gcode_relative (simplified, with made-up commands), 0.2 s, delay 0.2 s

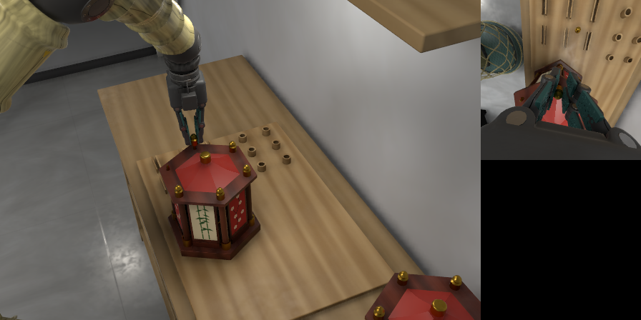R 721 -88 230, 0 0 -100, 92 -40 0, 16. Base. Camera 274 -974 974, 41 64 -65, 81 -58 -5

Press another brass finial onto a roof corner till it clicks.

G91 G1 X0.0 Y0.1 Z-2.9 A0.0 B0.0 C0.0 S0.0
